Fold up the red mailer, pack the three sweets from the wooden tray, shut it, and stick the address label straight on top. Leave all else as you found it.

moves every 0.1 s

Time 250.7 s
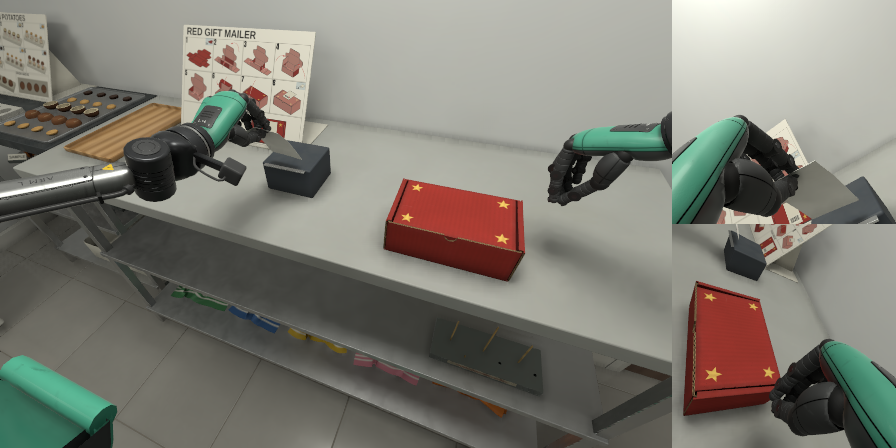C544 R584578345490599505446490583000t515543624i522552626m504550625r487551621l472553610e614551243 L464564383529564571476577440000t516459623i524450625m504447625r488453620l472451610e381536277 E522538

hold
hold
L520500491501500499500t501486495i496511495
L542500482503499499500t501489496i496510495
L554501477503499498500t501490497i498510496m501505498
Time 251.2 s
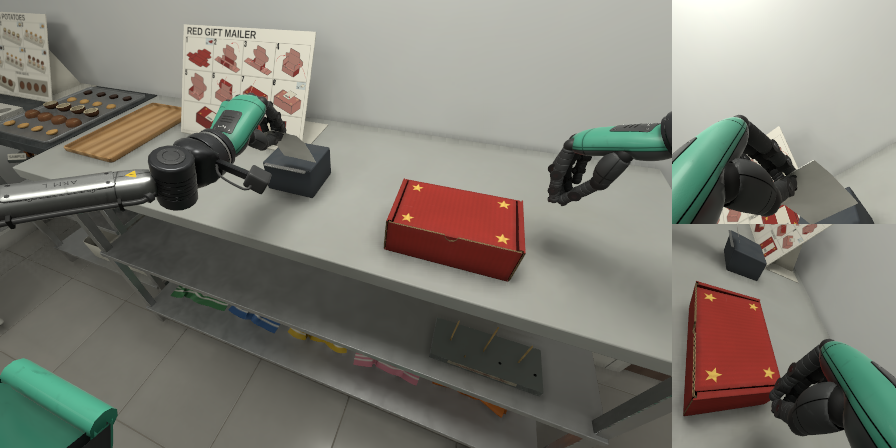C544 R584577345491599505446491583000t515543624i522552626m504550625r487551621l472553610e614551243 L475564378530562573477578442000t515459623i520449625m504448624r488453620l472451610e384536282 E522538

L554501478503498498500t502492497i500509496m501504498e522491538
L552501478503498498500r500499501e529489541
L551500478503498498500t501493497m500503498
L552502477502499498500t501493498
L552501478503499498500i499508497m500503499
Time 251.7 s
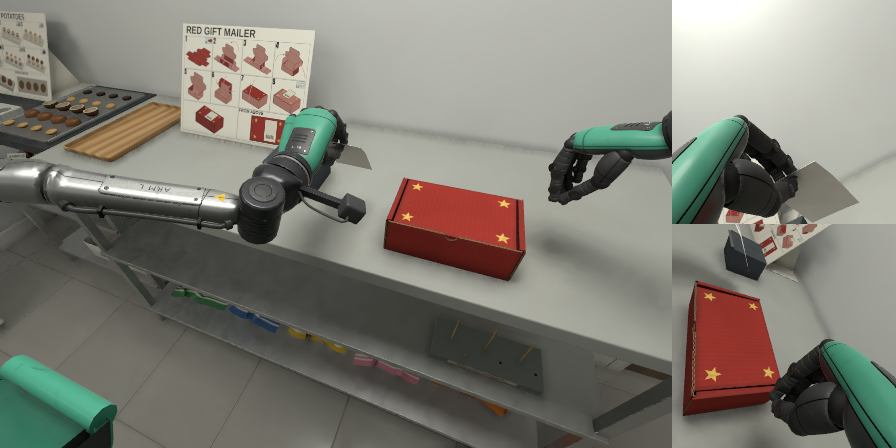C544 R583577345491599505446491583000t515543624i522552626m504550625r487551621l472553610e614551243 L502564366530557576482582446000t515460623i521450625m504448624r488452621l472451610e399531302 E522538

L552501478503498498500r500501500e551499537
L552501478503498498500e558498534
L553500478503499499500
L552501478503499499500
L552500478503498498500t501493498e561510516
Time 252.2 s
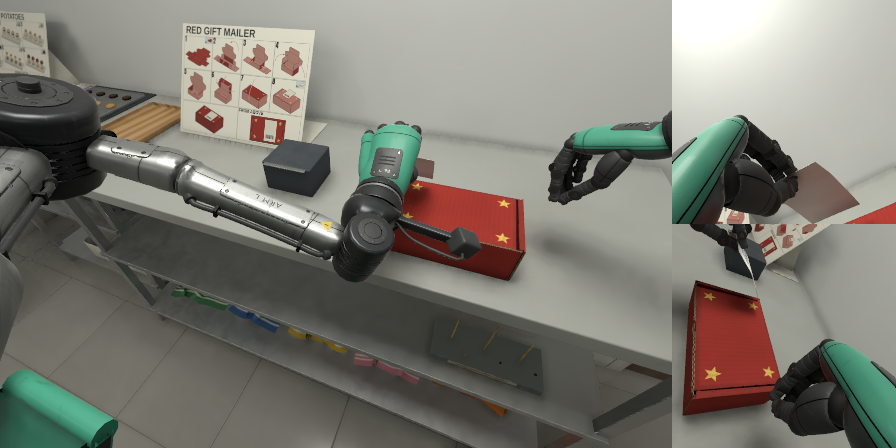C544 R583577345490599505446491583000t515543624i522552626m504550625r487551621l472553610e614551243 L529564355530552580487585450000t515461624i522450625m504448625r488453621l472451610e428533319 E522538

L551501478503498498500e563511510
L549502479504499497500e558510505
L544507481505499497500e553513500
L530516487507499497500e540517497
L515524492508500497500e527520495
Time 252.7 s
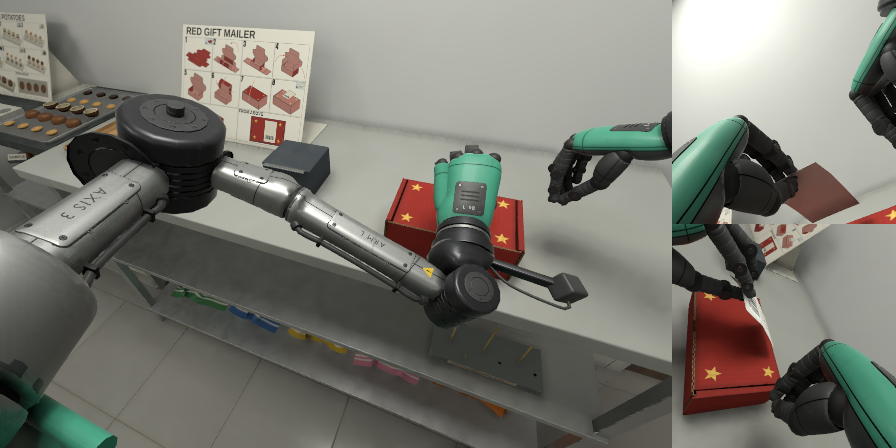C544 R583578345490599505446490583000t515543624i522552626m504550625r487551621l472553610e613551243 L550569347530543585492590457000t515461624i522450625m504448625r488453621l472451610e456540321 E522538

L503527495507500497500e514518496
L498523495504501498500
L497520494
L497518493
L498517494
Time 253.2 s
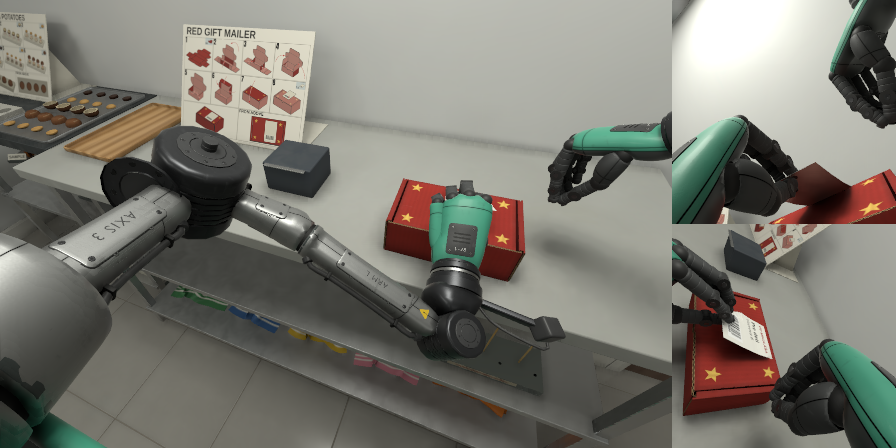C544 R584578345490599505446491583000t515543624i522552626m504550625r487551621l472553610e614551243 L550580344532538587494592462000t515461624i522450625m504448625r488453621l472451610e460548319 E522538

L498516495e498519496
L498515495e496521495
L497514496e497518496
L498508498e499509498
hold
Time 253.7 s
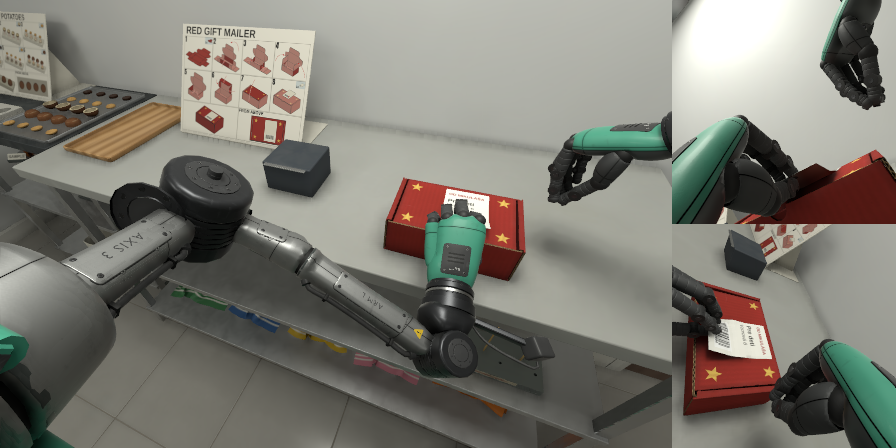C544 R583577345490599505446491583000t515543624i522552626m504550625r487551621l472553610e614551243 L549586342532538587494592462000t516461624i522450625m504448625r488452622l472451610e459555318 E522538

hold
hold
R484504511499500499500
R467508522 Lt501493498r500502499
R458509528e480500530
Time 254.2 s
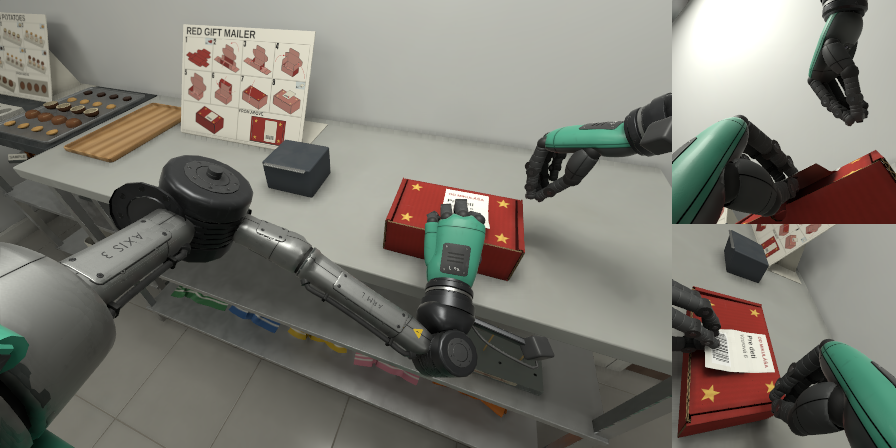C544 R575579351491600504445492583000t515543624i522552626m504550625r487551621l472553610e610551248 L549586342532538587494592462000t516461624i522450625m504448625r487452621l472451610e459555318 E522538

R459509527e479499527
R464510522500499500500e480500523
R470511517
R477513511
R482512507
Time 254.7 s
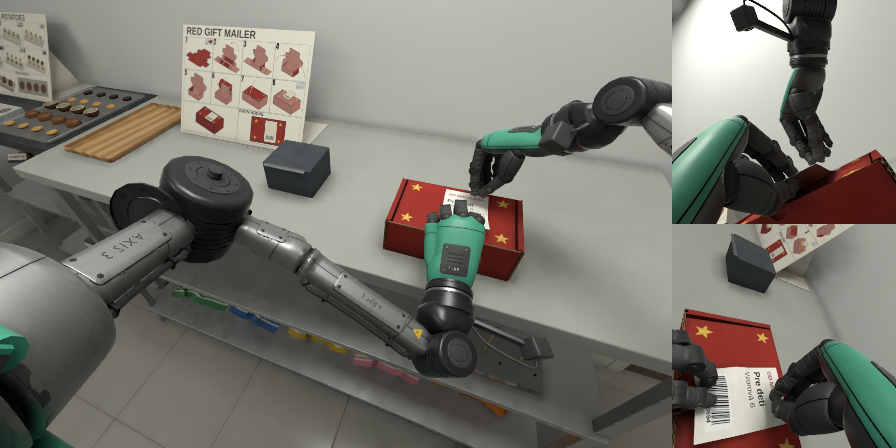C544 R559586360491600503445492583000t515543624i522552626m504550625r487551621l472553610e601552259 L549586342532538587494592462000t515461624i521450625m504448625r487453621l472451610e459555318 E522538

R489511503
R495510501
R499510500
R500510500
hold
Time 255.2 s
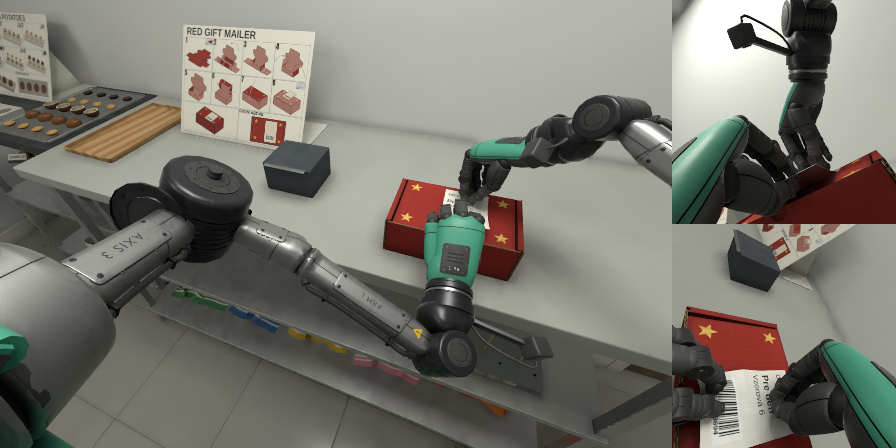C543 R557590361491600504445491583000t515543624i522552626m504550625r487551621l472553610e599554260 L549586342532538587494592462000t516461624i521451625m504448625r487453621l472451610e459555318 E522538

R500506499t502515495i499492497m500497499
Rt504527488i498485493m500494497
Rt505531484i497482492m500492496
R501504499 Lt501493498i499506498
R500499496t504524486 L501499501t500498499i500502499m500501499
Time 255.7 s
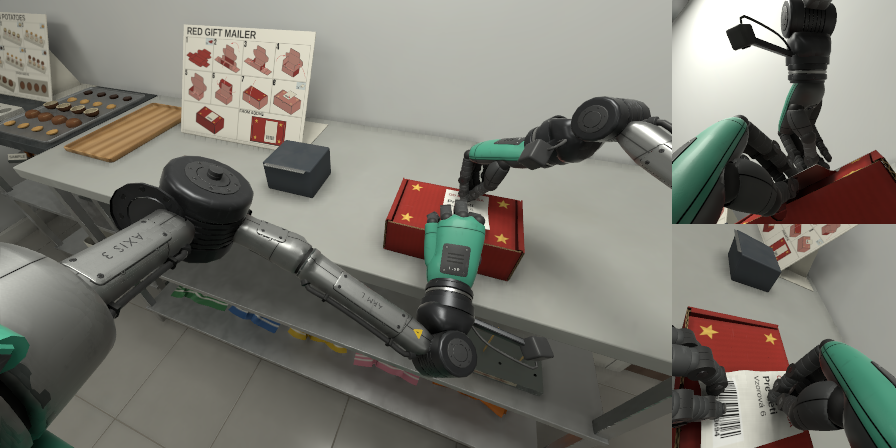C544 R557590360491600504445491583000t514551621i523550625m503549624r487551621l472553610e599554260 L549586342532538587494592462000t516462624i521451625m504448625r487453621l472451610e459555318 E522538

R500494494t504519490i496486493m501495497 Lt500501500i500499500m500499500r500499500
R497492490t504517491i496487494m502495497 L501498501t500501500i500498500m500498500r500498500l500498500
R495493487 L500497501t500502500i500498500m500497500r500497500l500497500
R494498487t505522488i498483492m501493497 Lt500503500i500497500m500497500r500497500l500496500
R496502490t505521488i501481492 L500498500t500506500i500492500m500493500r500493500l500494500
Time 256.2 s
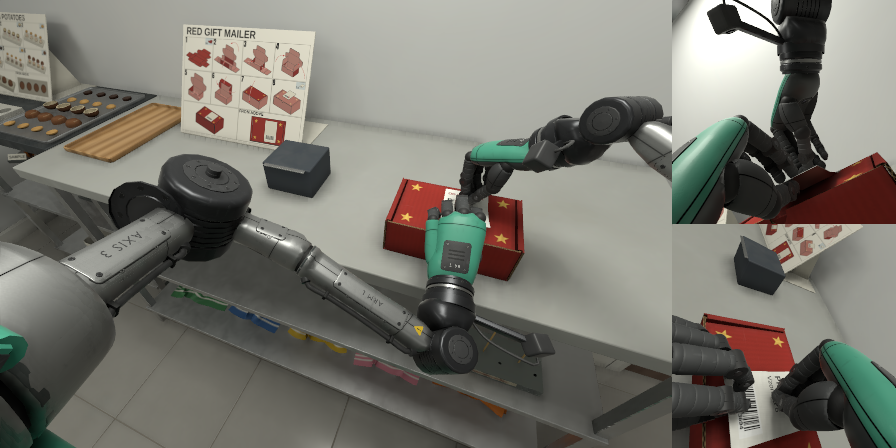C544 R555588355491600504445492583000t513551621i520554626m503550624r487551621l472553610e602554257 L549585342532538587494592462004t515465624i522447625m504445624r488450621l472447610e459555318 E522538

R498506494t504512494i501486495m500496499 Lt500508500i500491500m500493500r500491500l500489500
R499508497t503502498i502493498m501499500 L500498501t500508500i500492500m500495501r500492500
R499509499t502494501i503497500m501501501 Lm500497501r500492501
R499509499t500494500 Lt500503500l500497500
R500508499i500499500m499502501 L500499499
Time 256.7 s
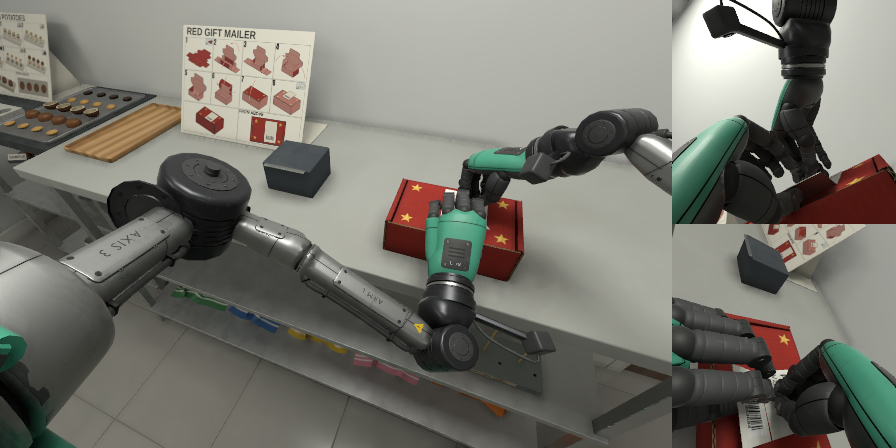C544 R554590354491599505445491583000t514547621i522552626m504548624r487551621l472553610e603556256 L550585343532538587494592462020t515473624i522438625m504438625r488438622l472436610e459555318 E522538

hold
Rt499496500i501500500m499503502 L500499499t499500500
Lt499499500
hold
Lt499498500
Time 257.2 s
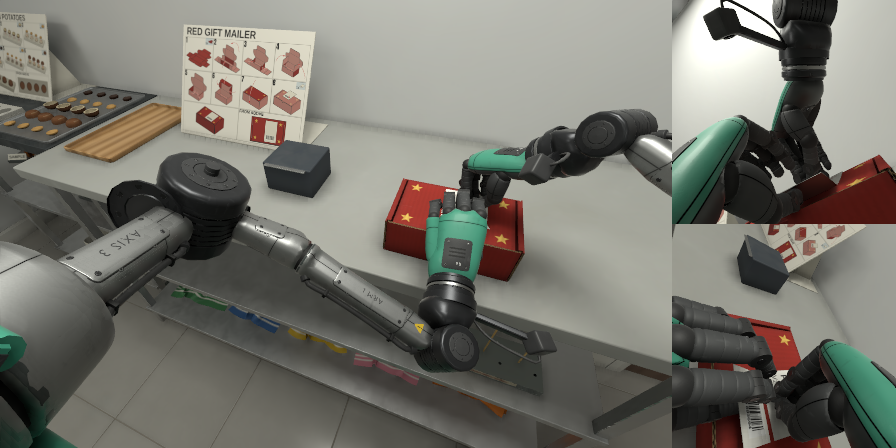C544 R554590354491599505445491583000t514546620i523551626m503548623r487551621l472553610e603556256 L550584343532538587494592462020t515473624i522438625m504438625r488437622l472436610e459554318 E522538

Lt499497500
Rt499497501
Ri500502501m499504503 L500499500
L499497497t500498500
L497495494t500498499e496505499
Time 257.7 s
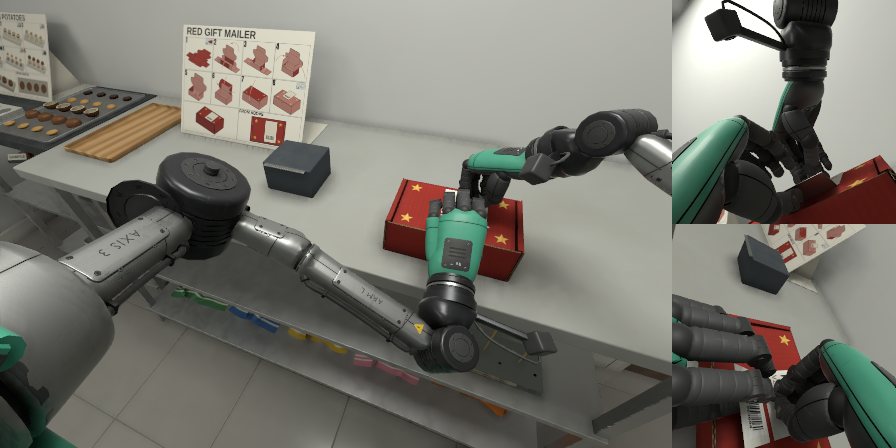C544 R554590354491599505445491583000t514545620i523552626m503547624r487551621l472553610e603556256 L549584342532538587494592462020t515473625i522438625m504438625r488437622l472436610e459554318 E522538

L497494491t500496499e494507499
L497493490500500500500t500497499e495507499
L497494493t500498500e495506499
L497495493e495506498
L497495493e495506498
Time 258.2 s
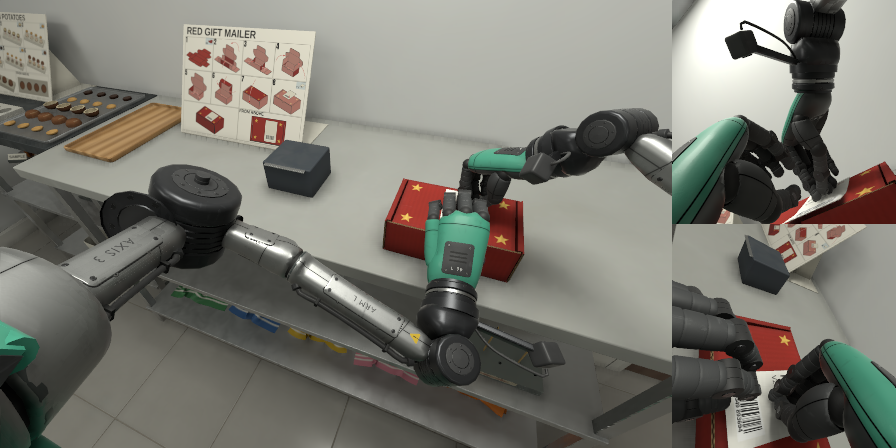C544 R554590354491599505445491583000t514545620i523552626m503547624r487551621l472553610e603556256 L547581337531538587494592462016t515468624i522438625m504438625r488437622l472436610e456558318 E522538

L497495493e496506498
hold
L500499499
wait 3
Rt499497500
L501501502
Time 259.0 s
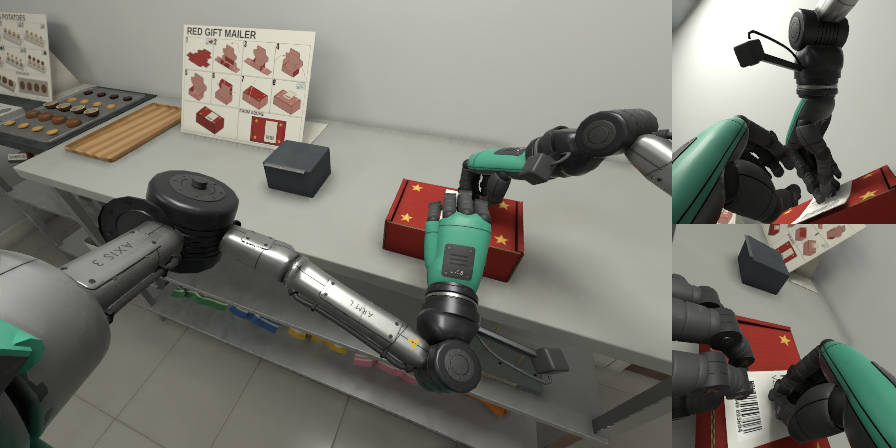C543 R554590354491599505445491583000t514545620i523552626m503547624r487551621l472553610e603556256 L547579336531538587494592462015t515468624i522438625m504438625r488437622l472436610e455559317 E522538

hold
Rt499497501i500501500
hold
Rt499498501
Ri500500501
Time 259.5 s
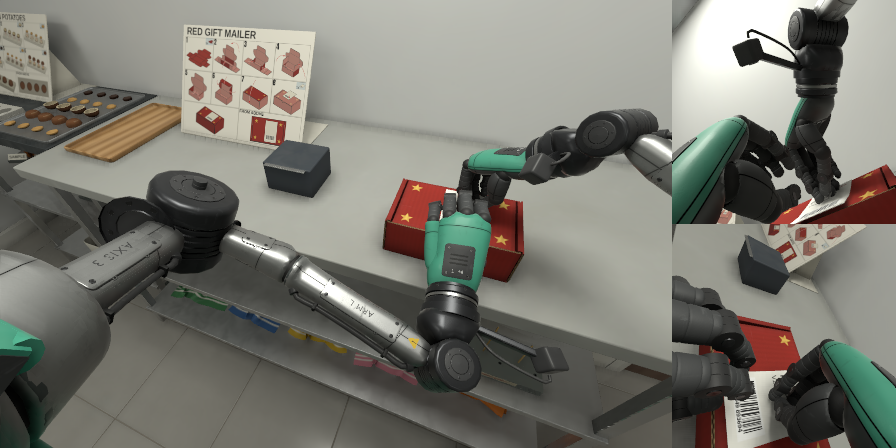C543 R554590354491599505445491583000t514544620i523552626m503547624r487551621l472553610e603556256 L547580336532538587494592462015t515468624i522438625m504438625r488437622l472436610e455559317 E522538

L496500504498503501500
L487499508494509504500
Ri500499500 L480497511491513505500
L478496512489515505500
L479497512489515506500e447472499
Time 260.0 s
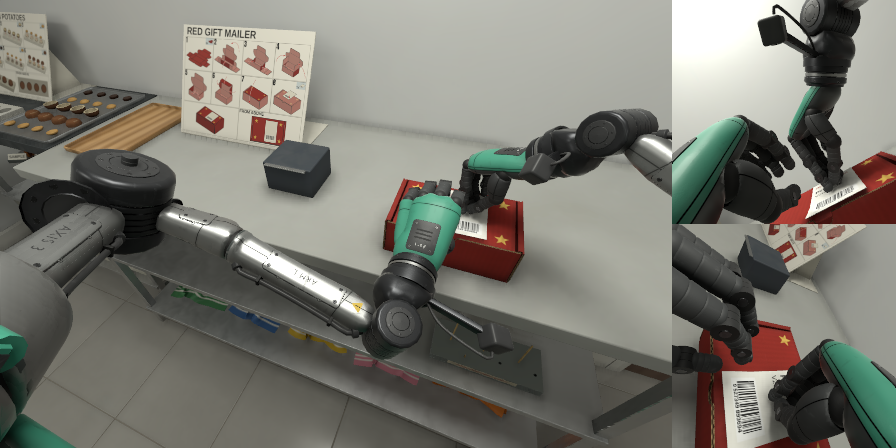C544 R554590354491599505445491583000t514544620i523552626m503547624r487551621l472553610e603556256 L540579340543551574480586453015t515468624i522438625m504438625r488437622l472436610e438552319 E522538

Ri499499500 L480497512489515506500e448471494
L483499513489515505500e452474490
L488500515488515504500
L492502517487514504500
R501507499i500499500 L495502518486513504500
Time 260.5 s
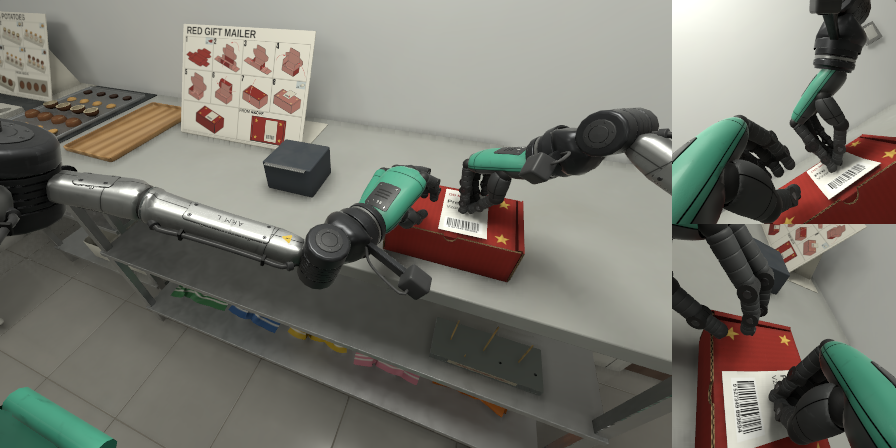C544 R554590354491599505445491583000t514543620i522551626m503547624r487551621l472553610e603556256 L533580346554568549459572444015t515468624i522438625m504438625r488437622l472436610e416540314 E522538

L497503518486513504500
L498503519486514504500
L497504518487514504500
L497504518487513504500
R496507497 L498506515489511503500
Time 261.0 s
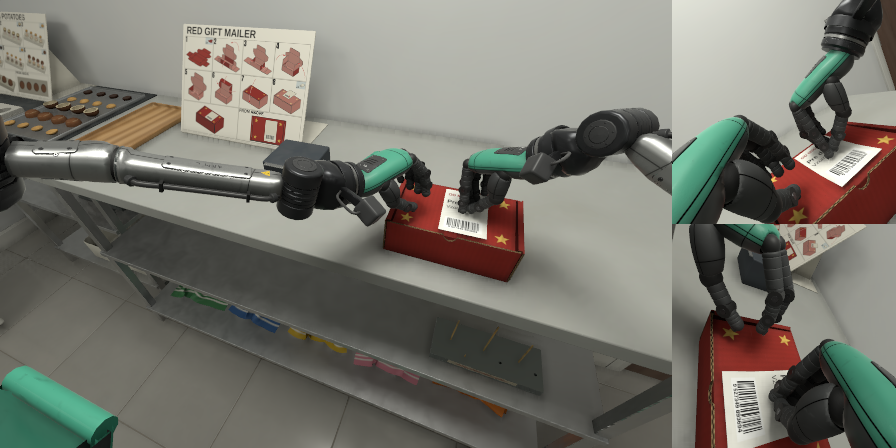C544 R554590354491599505445491583000t514543620i522552626m503547624r487551621l472553610e603556256 L531582354557580518441555441015t515468624i522438625m504438625r488437622l472436610e410533311 E522538

R487507491499501500500e502500497 L500508512492508502500
R479506485i499498500 L500512507496504502500
R479506481t498499501 L500514504
R488505480 L499513501500500500500
R500505481 L500507500
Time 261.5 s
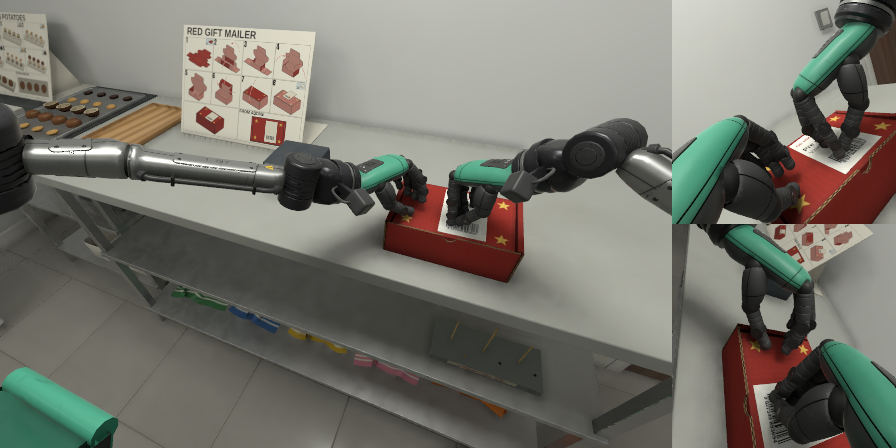C543 R547590346491599505446491583000t513543621i522551626m503549625r487551621l472553610e606557253 L531588356556582510437551441012t516465623i522438625m504438625r488437622l472436610e412533312 E522538

R512505485t499500500 Lt499503501
R520506490498501500500i500499500m500501501
R523506500m500499500 Lt498506502
R520505511
R516505520t500501500m500501501 Lt498507501
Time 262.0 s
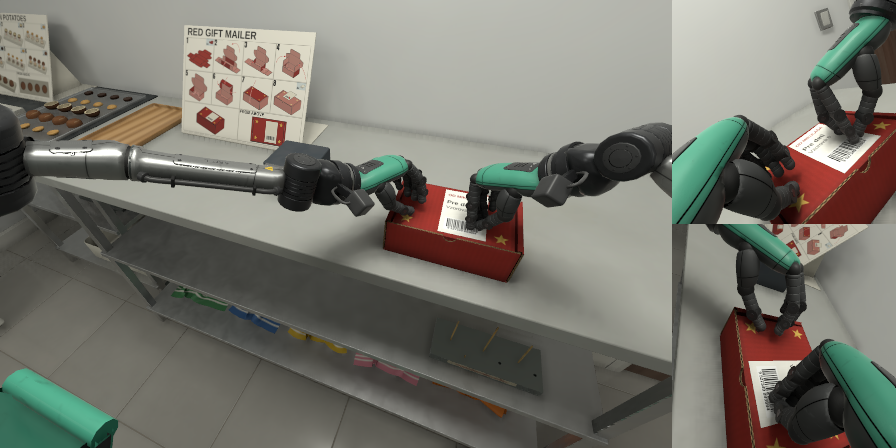C543 R555590346491600504446492584000t513542621i522550626m503548624r487551621l472553610e609557249 L531588356556582510437551441012t515465624i522438625m504438625r488437622l472436610e412533313 E522538

R514504526
R512504527i499498499 Lt499508501
R511504527 Lt499509502
R505504525500500500500 Lt499509502
R496504522 Lt499510502
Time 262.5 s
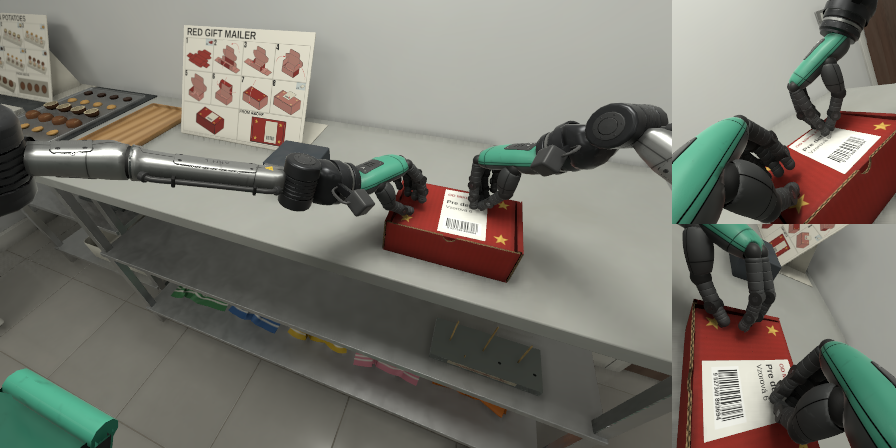C543 R559590358491600504446492584000t513541621i521550625m503547623r487551621l472553610e602555257 L531588356556582511437551442013t515466624i522438625m504438625r488437622l472436610e412533313 E522538

R487505516
R481505510e491497510 Lt499510502
R481505500t500502499 Lt499510502
R483505487 Lt499511502
R489506483t500501499m499503502
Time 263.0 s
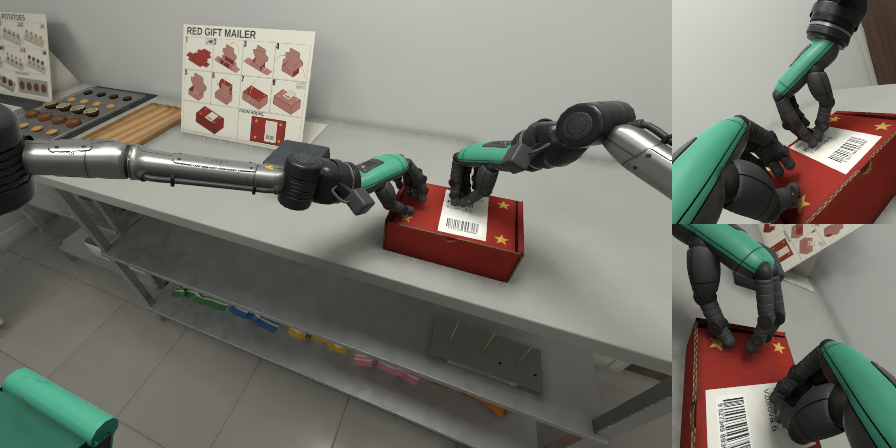C544 R551590358492600505446491584000t513542621i521550625m503549624r487551621l472553610e600554260 L531588356556582510437551441014t516467624i522438625m504438625r488437622l472436610e412533312 E522538

hold
Lt498512503
hold
Lt498512502
hold
Rt501502500m500501501 Lt497513502e498507499
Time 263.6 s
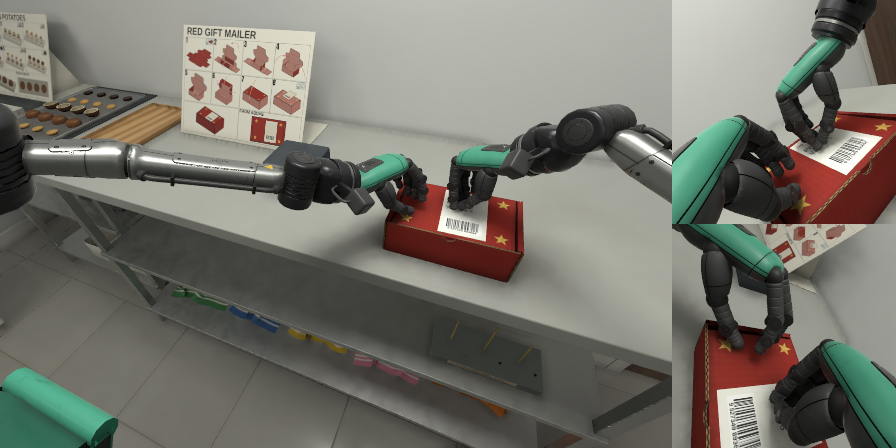C543 R551590357491600505446491584000t513542621i521550625m503549624r487551621l472553610e601555259 L531588356556582511437551442014t516467624i522438625m504438625r488437622l472436610e412533312 E522538

Lt497513502e497513498
L500505500499500501500e496517497
Le496518497
Rm501500501 L499506500e497517497
R500505499 Lt498513501e496518496
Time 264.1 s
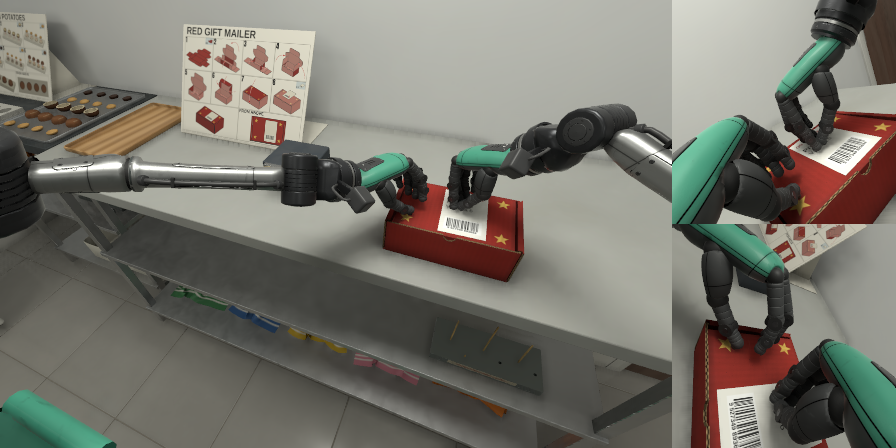C544 R551590357492600505446491584000t513542621i521550625m503549624r487551621l472553610e601555259 L531587356556582510437551441014t515467624i522438625m504438625r488437622l472436610e410539311 E522538

Lt498514501e497520495
Le497521495
Lt498514502e498521495
Rm500500501 L499506500500500501500e498522494
Lt498514502e499523493
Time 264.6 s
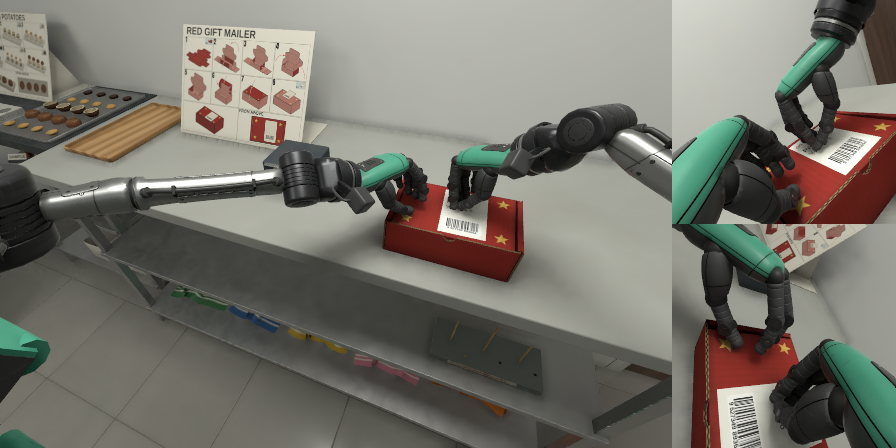C544 R551590356492600505446491584000t513542621i521550625m504549624r487551621l472553610e601555258 L531587356556582510437551442015t515468624i522438625m504438625r488437622l472436610e409549309 E522538

Le500525492
L499506499e501526492
L500506499t498514503e502528491
L500506499499501501500e504529490
L500506499e506531488
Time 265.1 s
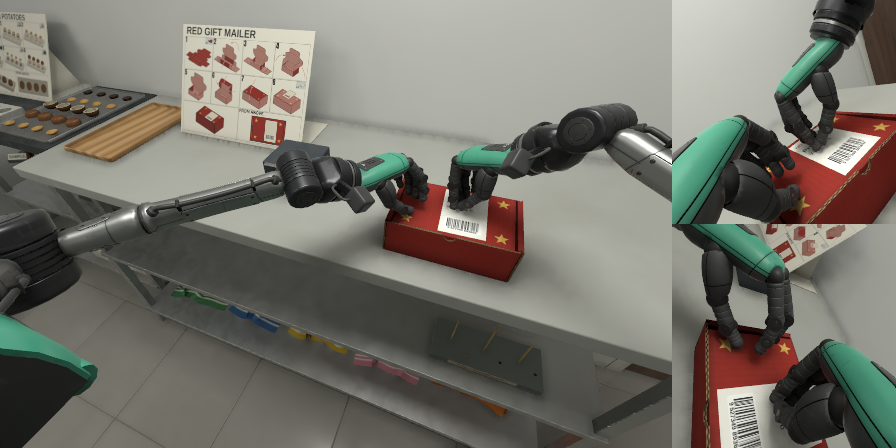C544 R551590356492600505446491584000t513542621i521550625m504549624r487551621l472553610e601555258 L531587356556582510437551442015t515468625i522438625m504438625r488437622l472436610e410561305 E522538

R500498499t500499500i500501500m500503501r500502501l500502500 L500500499t498522501i499493501m500493500r500493500l500492500e505523490
R501485498t500488502i501514503m499508501r500512501l498511501 L499489499t499530500i499487501m500488500r500487500l500487500e502508497
R508474493500502501500t500476502i501524503m500523502r500524501l500518501 L493479501500500503500t499533498i500486500m500486500r500487500l500486500
R518473484501506502500t500475501i500525500m500526501r501518500l500521500 L484474502499500505500t500524497r500491500
R529477475502509503500t501484500i499514498m501518500r501509499 L473473503498500508500t501497499
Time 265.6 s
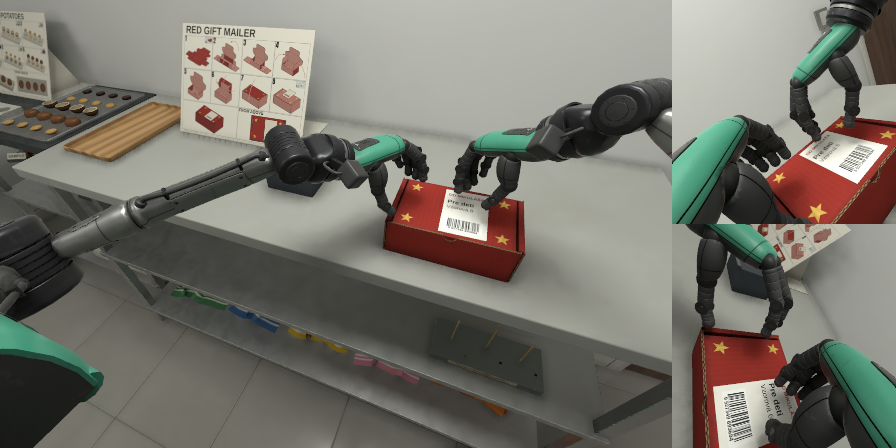C544 R556581352490599506451490587041t513518623i521575627m503574626r488572622l472574610e605552255 L526578357552585509434547441065t514502623i521423625m504423625r487422622l472420610e409563303 E522538

R536480468502511504500t501493500r500507499l501509499 L465476503497501511500t501485501i500499500
R539482465502511504500i500501499 L459478505497501513500t501484501
R539484465502512504500l501503499e526492453 L458479506497501513500
R539484465501512504500t501501501 L458479507497501513500t500496500
R540483465501512504500 L457479507497501514500
